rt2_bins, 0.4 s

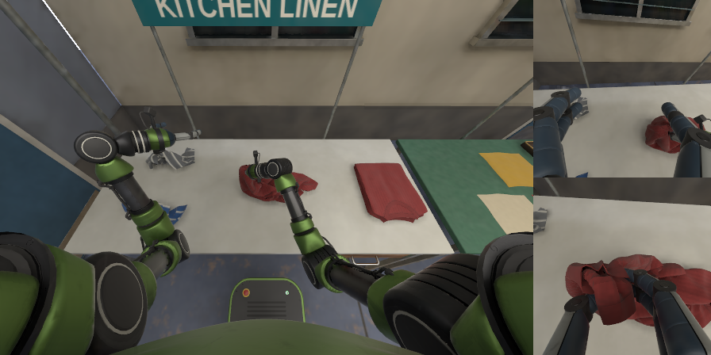R 620 57 964, 61 15 -78, 23 -97 0, 0, tips 0 -6 145, 12 6 147, -12 8 148. L 588 297 1234, 87 -15 -47, -17 -99 0, 111, tips 0 65 145, 12 -63 146, -12 -63 147. Base. Head 0 55. Camera 106 2 1643, 57 0 -82, 0 -100 0

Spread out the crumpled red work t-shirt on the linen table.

0 122 174 84 125 141 137 255 128 128 128 128 128 128 128 128 128 128 128 128 128 128 128 30 128 128 128 128 128 128 128 128 128 128 128 128 128 128
